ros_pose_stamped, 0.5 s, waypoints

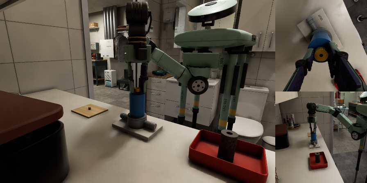R 703 -18 167, 0 0 -100, -92 40 0, 28. Base. Camera 1092 362 297, -69 -67 -26, -70 72 0
pose: {position: {x: 0.7028, y: -0.0183, z: 0.1672}, orientation: {x: -0.549, y: 0.836, z: 0.001, w: 0.002}}
gripper: {position: 0.0279}
base: {forward: 0.0000, left: 0.0000, turn_left: 0.000}

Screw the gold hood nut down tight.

pose: {position: {x: 0.7020, y: -0.0177, z: 0.1672}, orientation: {x: -0.909, y: 0.418, z: 0.000, w: 0.000}}
gripper: {position: 0.0363}
base: {forward: -0.0001, left: 0.0000, turn_left: 0.000}
